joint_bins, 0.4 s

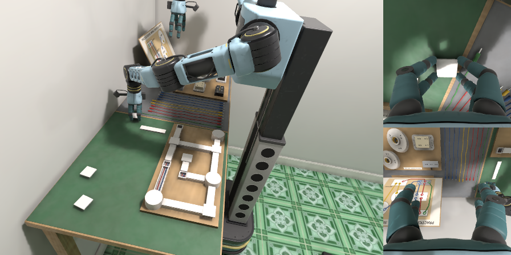R joints -17 128 26 121 -56 75 131, 390 -266 360, 0 0 -100, 0 100 0, 112, tips 19 -66 131, 19 66 131, -19 66 131, -19 -66 131. L joints 63 -1 -93 46 -108 70 -24, 518 5 21, 0 0 -100, 27 -96 0, 35, tips 19 25 130, 19 -26 131, -19 -26 131, -19 25 131. Torso joints 812. Base. Camera 183 839 658, 5 -79 -62, -98 -15 10

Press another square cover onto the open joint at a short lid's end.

128 128 128 128 128 128 128 255 128 128 128 128 128 128 128 128 128 128 128 128 141 155 129 187 128 146 149 47 128 128 128 128 128 128 128 128 128 128 128 128 128 128 128 128
